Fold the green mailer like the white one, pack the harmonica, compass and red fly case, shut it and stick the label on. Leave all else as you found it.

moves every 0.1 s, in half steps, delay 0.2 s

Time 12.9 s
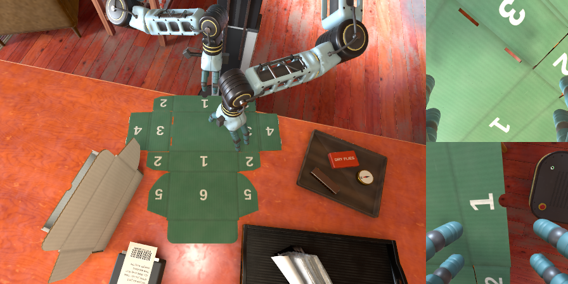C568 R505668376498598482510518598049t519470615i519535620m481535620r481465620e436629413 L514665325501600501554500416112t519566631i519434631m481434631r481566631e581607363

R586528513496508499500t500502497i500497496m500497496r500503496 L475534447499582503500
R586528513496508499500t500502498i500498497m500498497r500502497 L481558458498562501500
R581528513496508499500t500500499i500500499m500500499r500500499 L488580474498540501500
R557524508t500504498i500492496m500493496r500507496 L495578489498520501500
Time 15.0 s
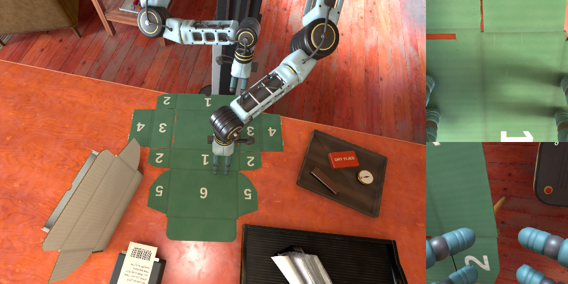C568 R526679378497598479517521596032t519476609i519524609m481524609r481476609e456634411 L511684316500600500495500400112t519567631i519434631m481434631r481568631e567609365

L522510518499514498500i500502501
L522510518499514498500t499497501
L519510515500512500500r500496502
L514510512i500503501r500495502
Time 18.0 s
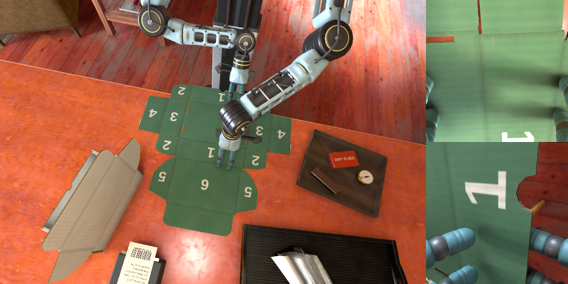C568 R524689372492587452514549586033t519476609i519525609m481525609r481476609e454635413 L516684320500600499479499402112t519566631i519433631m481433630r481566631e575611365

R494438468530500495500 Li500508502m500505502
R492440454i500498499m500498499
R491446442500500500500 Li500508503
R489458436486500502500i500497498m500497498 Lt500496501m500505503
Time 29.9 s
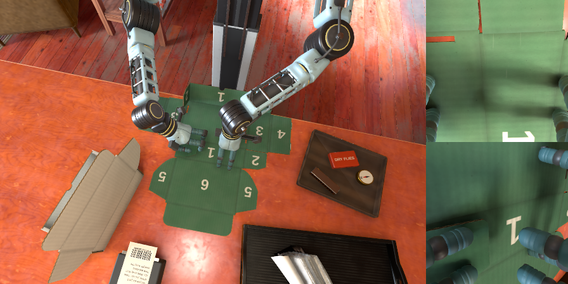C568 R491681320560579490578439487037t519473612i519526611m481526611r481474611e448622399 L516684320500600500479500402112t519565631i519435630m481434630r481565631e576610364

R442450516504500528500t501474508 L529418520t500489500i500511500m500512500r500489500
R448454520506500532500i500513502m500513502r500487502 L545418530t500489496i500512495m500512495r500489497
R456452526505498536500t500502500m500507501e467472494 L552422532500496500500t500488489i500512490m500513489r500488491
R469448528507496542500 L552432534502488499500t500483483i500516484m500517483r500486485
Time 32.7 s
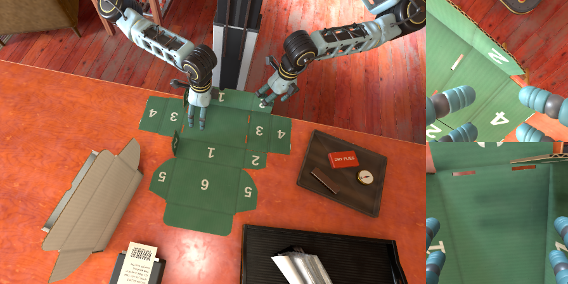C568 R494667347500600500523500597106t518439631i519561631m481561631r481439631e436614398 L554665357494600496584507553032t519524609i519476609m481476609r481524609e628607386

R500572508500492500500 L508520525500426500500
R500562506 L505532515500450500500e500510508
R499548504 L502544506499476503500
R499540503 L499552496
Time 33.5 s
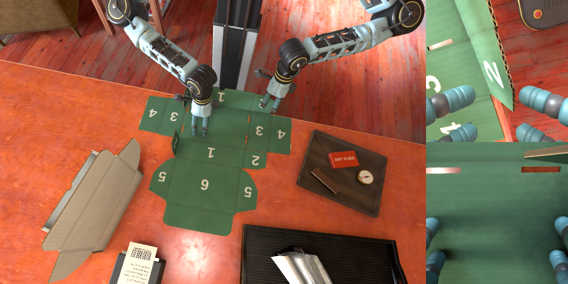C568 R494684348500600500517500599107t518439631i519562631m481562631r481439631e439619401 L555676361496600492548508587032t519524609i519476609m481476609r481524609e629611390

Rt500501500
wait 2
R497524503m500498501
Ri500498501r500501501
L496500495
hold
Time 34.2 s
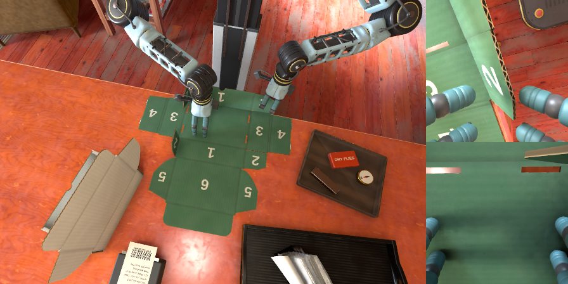C568 R494684348500600500517500599107t518439631i519562631m481562631r481439631e439619400 L555678361496600492549509587032t519524609i519476609m481476609r481524609e628612391

Rt500501501m500497501
L497500497
Ri500497502
hold
Rm500497501
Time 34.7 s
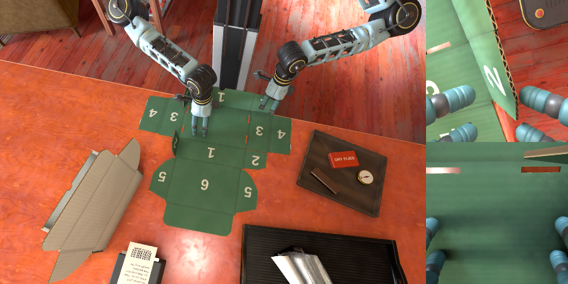C568 R494684348500600500517500599107t519439631i519562631m481562631r481438631e439619400 L555678360496600492549509587032t519524609i519476609m481476609r481524609e628612390

L497512490500504500500
Rm500497501 L493538477498514501500
L490548461497522503500
Ri500496501m500497501r500502500 L488536454497528503500
Rt500502500 L485514446495536504500
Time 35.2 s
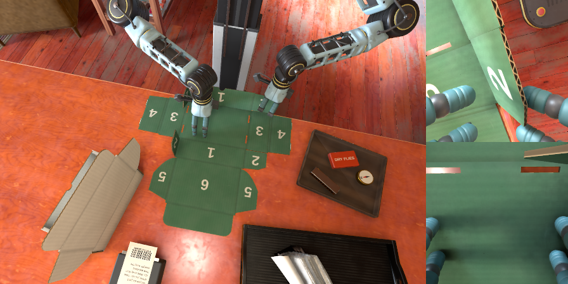C568 R494684348500600500517500599107t519438631i519562631m481561631r481438631e439619400 L554683357495600492554510583032t519524609i519476609m481476609r481524609e626614390

L474500443494554506500
Rm500496502r500502501 L459492443492570509500
Rt500502501 L442486449493582511500
L427482460493592511500t500499500
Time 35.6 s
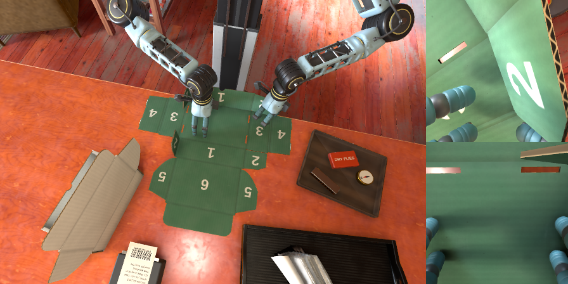C568 R494684348500600500517500599107t519438630i519562631m481562631r481438630e439619400 L550684348489599491575514564033t519525609i519476609m481476609r481524609e623614386

Rr500503501 L411478475493602513500
Ri500495501 L401478493496598514500
Rr500503501 L400484510498576515500
Rt500503501 L408492526498552515500e452510475
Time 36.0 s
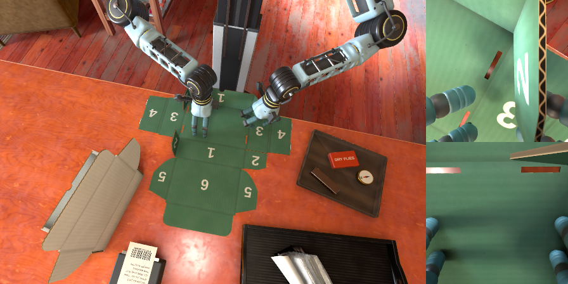C568 R494684348500600500517500599107t519439631i519562631m481562631r481439631e439619400 L537681343478598497597522514033t519525610i519476609m481476609r481524609e615615380

Ri500495502m500495501 L418498540500534515500
L434500550500522515500t500498499
L449500558502516512500
Rt500503502 L464500553501512510500
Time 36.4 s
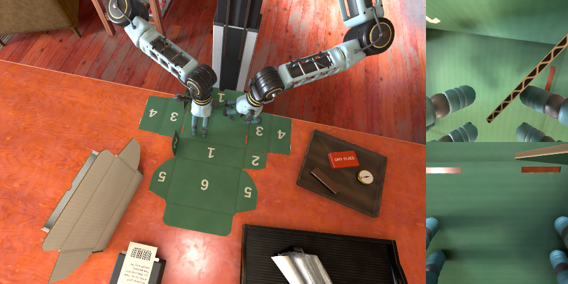C568 R494684348500600500517500599107t519439631i519562631m481562631r481439631e439619400 L523680348471596503595529490033t519525610i519476609m481476609r481524609e609617377

Rr500503502 L480502536
Rm500494502
hold
Ri500495502 Lt500501500
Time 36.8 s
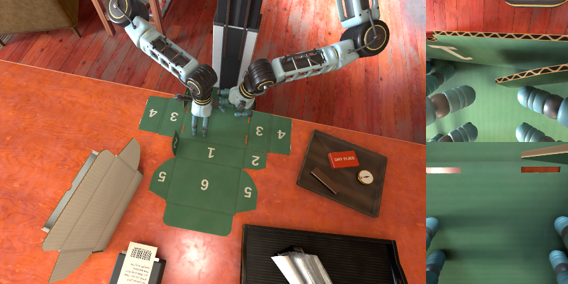C568 R494684348500600500517500599107t519438632i519561631m481561631r481439631e439619400 L518680356466594505593534484031t519523609i519476609m481476609r481524609e608619378

Rt500501501m500495502r500502501
Rt500504501i500492502m500492502r500506502
Rt500507502i500486503m500486503r500512503 L499500498t500501501
Rt500512502i500479503m500479503r500520503 L507500483501496497500
Rt500513503 L524500455500490494500
Rt500511502i500481503m500481503r500519503 L545498430498486488500
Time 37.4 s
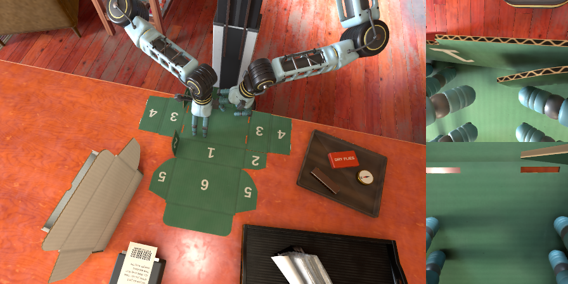C568 R494684348500600500517500599106t519439632i519561631m481561631r481439632e439619400 L518680357466594505593534484032t519524609i519476609m481476609r481524609e608619378

Rt500508501i500486503m500487503r500514502 L563496420497482484500
Rt500506501i500491503m500491503r500509502 L567492419499488484500
Rt500503501i500494502m500494502r500506501 L557492420499500482500
Rt500502500i500496501m500496501r500504501 L548494426499512482500
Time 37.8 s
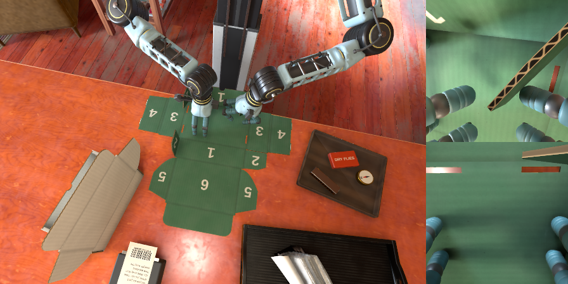C568 R494683348500600500517500599101t519441632i519559631m481558631r481442632e439619400 L527679344473596502596527492033t519525610i519476609m481476609r481524609e609616376

Rt500501500i500497501m500498501r500502501 L552494438498516486500
Ri500498501m500499501r500501501 L567498454499514490500
Rt500500501i500499501 L590500472
Rt500499500m500500501r500500501 L605504488498504494500
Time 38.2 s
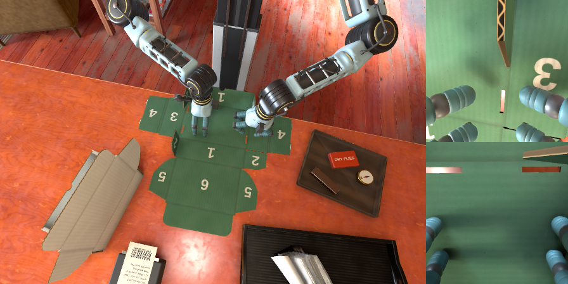C568 R494683348501600500517500599102t519441631i519559631m481558631r481442632e439619400 L535678334481598503597519486033t519525610i519476609m481476609r481524609e608613374

Ri500499500r500499500 L615506500498500494500
L616510508498500492500
Ri500499500 L615512513499500490500
Ri500500501m500501500 L603524514499500490500
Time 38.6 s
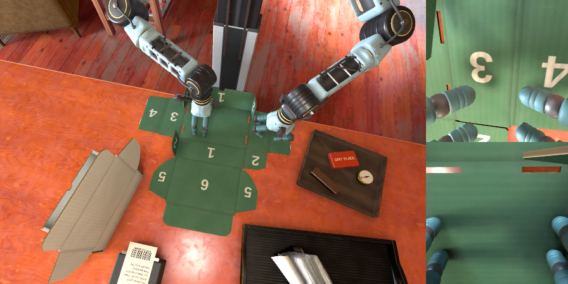C568 R494683348501600500517500599103t519440631i519559631m481559632r481441632e439619401 L556679332485599502597516484033t519525610i519476609m481476609r481524609e620609379

L579546513500500492500
L549556510
L522546504
Rr500499500 L503526501
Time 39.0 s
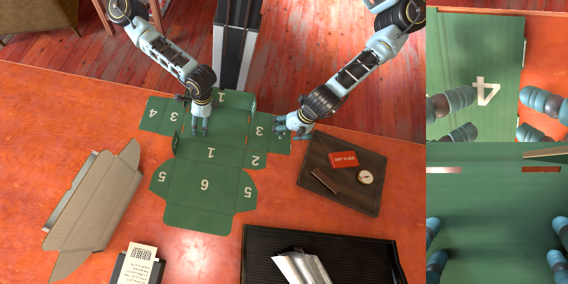C568 R494683348501600500517500599103t519440631i519560632m481559632r481441631e439619400 L570684334489599501598511484033t519525610i519476609m481476609r481524609e627606384

L490512501
L484506503
L480502502e493498490
L478502503e491500490
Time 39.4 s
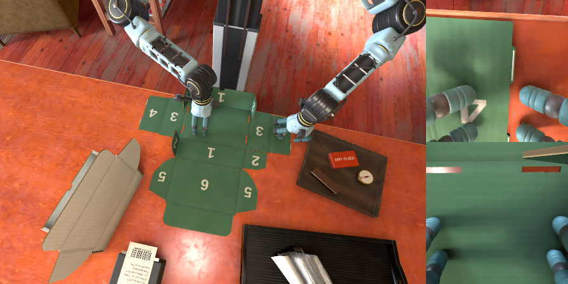C568 R494683348500600500517500599103t519440631i519560632m481559632r481441631e439619400 L571688334489599501598511484033t519525609i519476609m481476609r481524609e627607385

L476502503
L478500503
L484496501t500499500
L486490502
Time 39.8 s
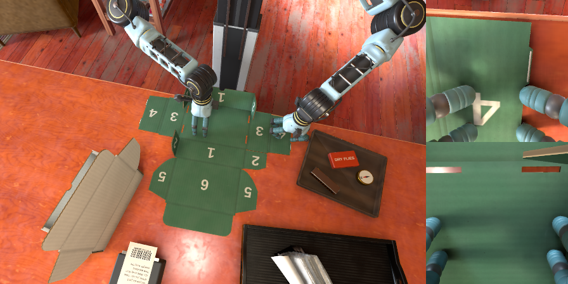C568 R494683348500600500517500599103t519440631i519560632m481559632r481441631e439619400 L568688335490599501598510484033t519525609i519476609m481476609r481525609e625608384

L486482502501500504500
L484470503t500497498
L480460502502500506500r500497498
L472452504502500508500t500496497
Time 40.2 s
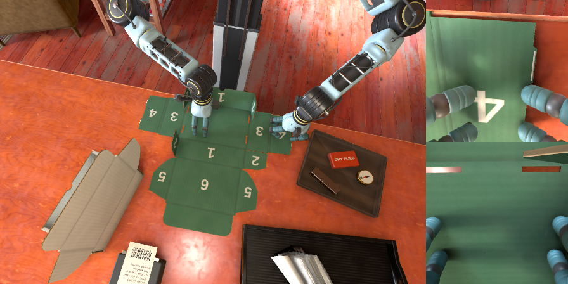C568 R494683348500600500517500599104t519440631i519560632m481559632r481441631e439619400 L567686335489599501598511484035t519527611i519476609m481476609r481526611e625607383

L462448505501500510500r500496497
L450448507502500512500t500495496
L438454509502500512500
L438466509502500512500r500496498
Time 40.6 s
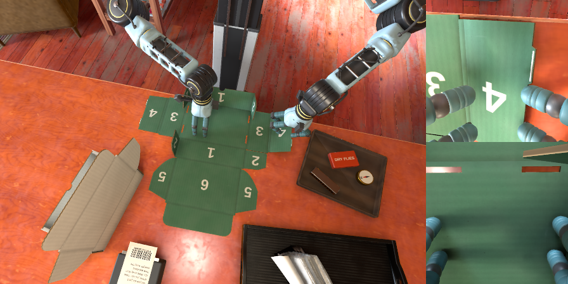C568 R494683348500600500517500599104t519440631i519560632m481559632r481441631e439619401 L564677336485599502597515484033t519525610i519476609m481476609r481525609e627604383

Lt500497499
Lr500499500
Lt500498500
L492508500r500500501
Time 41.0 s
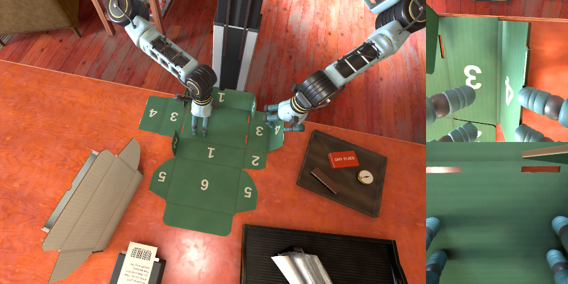C568 R494683348500600500517500599104t519440631i519560632m481559632r481440631e439619400 L557671337481598503597520483031t519523607i519476609m481476609r481522607e626604382

L492508500501500502500t500499501
Lt500500501r500501502
hold
L497508497t500501502r500502502
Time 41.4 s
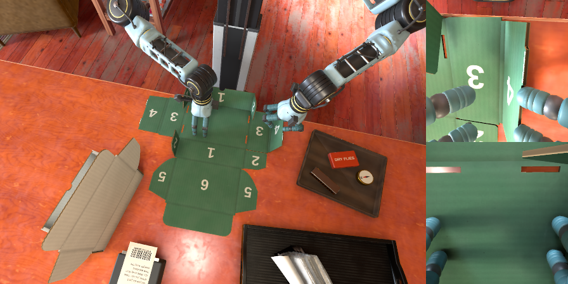C568 R494683348500600500517500599104t519440631i519560632m481559632r481440631e439619400 L557671337480598503597520483030t519522607i519476609m481476609r481522607e626604382

L510502486500500500500r500502503
L524494470499500498500t500501503r500503503
L512496444498500494500t500501502
L488504422500500492500t500501500r500501500
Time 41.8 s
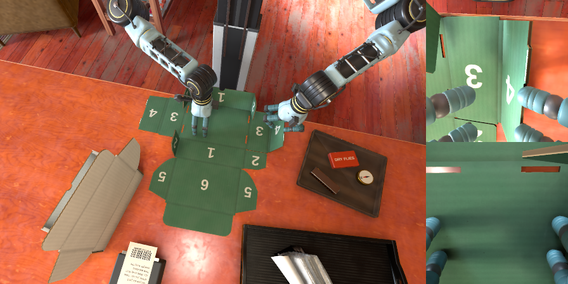C568 R494683348500600500517500599104t519440631i519560632m481559632r481440631e439619400 L558671335481598503597520483031t519523609i519476609m481476609r481524610e626604382

L463514409499500490500r500500499
L452520406498498488500
L450530413496498489500
L452544427497500490500
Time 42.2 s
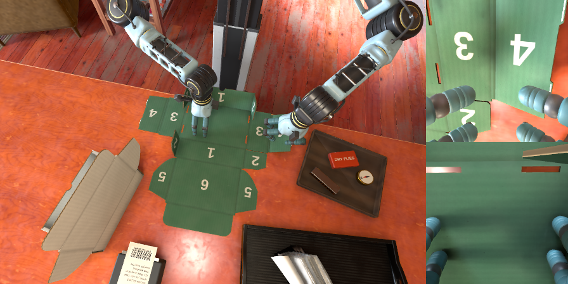C568 R494683348500600500517500599104t519440631i519560632m481559632r481441631e439619400 L555673321486599503597515483032t519524610i519476609m481476609r481525610e615607374

L461566449
L468582470497500497500
L479572486
L486548496
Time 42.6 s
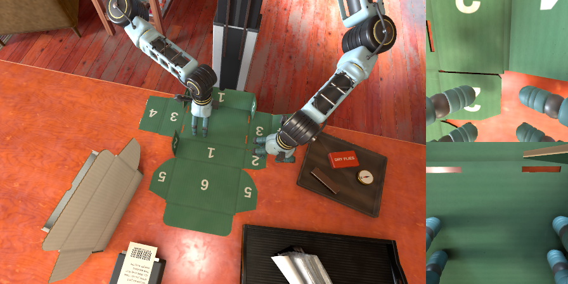C568 R494683348500600500517500599104t519440631i519560632m481560632r481441631e439619400 L548682311489599503598511483032t519524609i519476609m481476609r481524609e600611368

L489524499
L488510502
L484504501
L480502502
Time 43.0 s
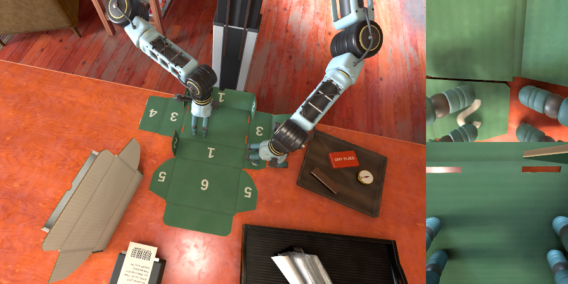C568 R494683348500600500517500599104t519440631i519560632m481560632r481441631e439619400 L547688311490599502598510483032t519524609i519476609m481476609r481524609e597613368

L480502502
L480502502
L484498503
L488494502
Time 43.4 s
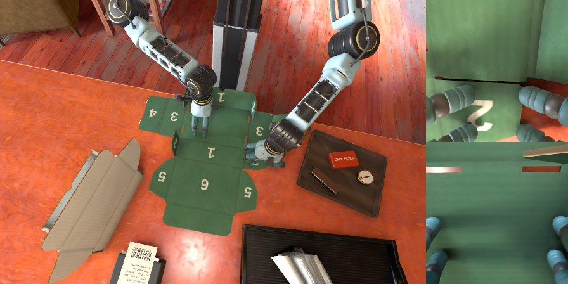C568 R494683348500600500517500599104t519440631i519560632m481560632r481441631e439619400 L544688311490599502598510484033t519525609i519476609m481476609r481525609e595613368

L488486502501500502500e505492496
L488476502501500504500t500498499r500498499e511488496
L484464503500500508500
L478454505501500510500t500497498
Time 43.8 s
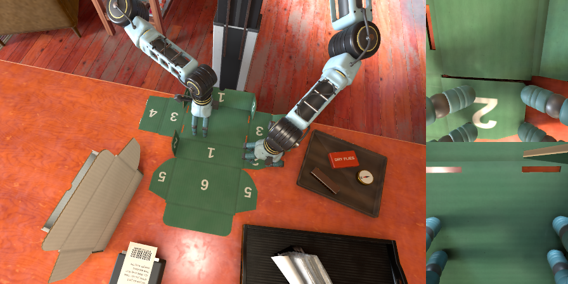C568 R494683348500600500517500599104t519440631i519560632m481560632r481441631e439619400 L543687311490599502598510484034t519526610i519476609m481476609r481526610e595613368

L466446506502500514500r500497498
L452444508503500516500t500496497
L436448511505500522500
L424456513506500525500r500497498
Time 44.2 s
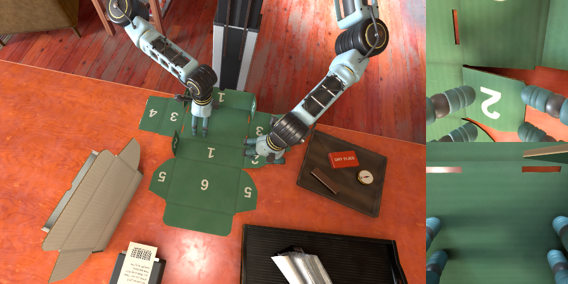C568 R494683348500600500517500599104t519440631i519560632m481560632r481441631e439619400 L540677312483598502597517484034t519526610i519476609m481476609r481525610e598610367

L414474514506500532500r500498499
L412492515506500534500t500498500
L414514514505500536500r500500501
L422532512505500538500t500501501r500501502
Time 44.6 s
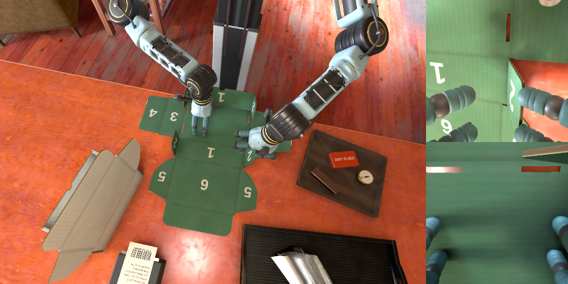C568 R494683348500600500517500599104t519440631i519560632m481559632r481440631e439619400 L530669314470595505594530484030t519523607i519476609m481476609r481522607e597610367

L434548510505500538500t500504502r500503503
L448558508505498538500t500507502
L458556507504498534500t500505502r500502501
L470552505504498526500
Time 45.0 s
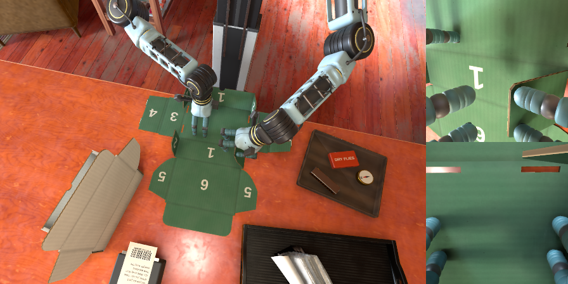C568 R494683348500600500517500599104t519440631i519560632m481560632r481440631e439619400 L516674316452587509586549485030t519522608i519476609m481476609r481523609e593614368

L482538503503500516500t500501500
L494518500500500506500
L511482496498500494500
L525454494497500484500e534472487
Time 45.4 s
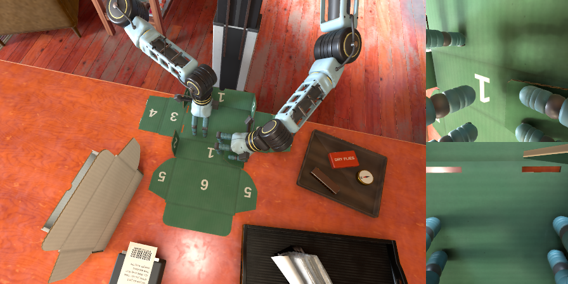C568 R494683348500600500517500599104t519440631i519560632m481560632r481441631e439619400 L511681317440579510578561487033t519525609i519476609m481476609r481524609e588620371

L528454496497500484500
L516472497
L506490498501500496500
L499498498
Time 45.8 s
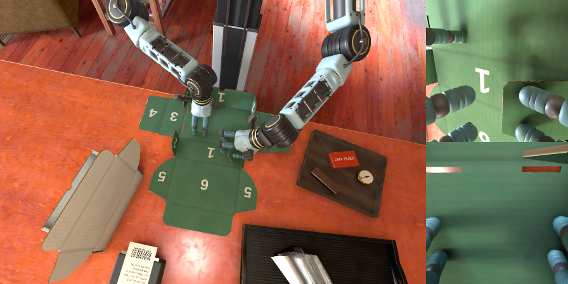C568 R494684348500600500517500599104t519440631i519560632m481560632r481441631e439619400 L515675316445583509582555486033t519525609i519476609m481476609r481524609e592617370

hold
hold
hold
hold
L498502501
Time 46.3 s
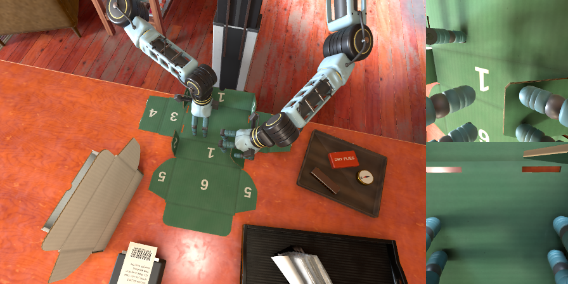C568 R494684348500600500517500599104t519440631i519560632m481560632r481441631e439619400 L516674316446584509583554486033t519525609i519476609m481476609r481524609e593616369

hold
hold
hold
L522512489502504474500t500495500i500505500m500505500r500495500
L542522479505508448500
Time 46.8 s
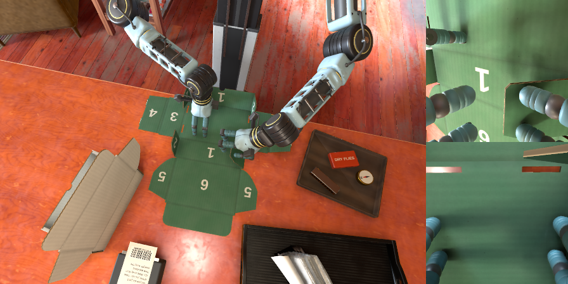C568 R494684348500600500517500599104t519440631i519560632m481560632r481441631e439619400 L515674316446584509583554486033t519525609i519476609m481476609r481524609e593616369

L552520478502506430500t500495500i500505500m500505500r500495500
L549510483497502430500t500495500i500505500m500505500r500495500
L536502489494500445500t500495500i500505500m500505500r500500499
L523500493494500466500t500495500i500505500m500505500r500501500
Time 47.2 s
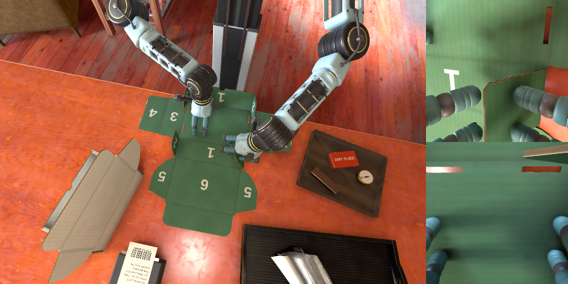C568 R494684348500600500517500599104t519440631i519561632m481560632r481441631e439619400 L523678313476596511595526484021t519519609i519481609m481481609r481519609e585611365

L511500496496500480500t500495500i500505500m500505500
L508500498498500488500t500495500i500505500m500505500
L506500498499500490500t500495500i500505500m500505500
L506502498499500490500t500495500i500505500m500505500
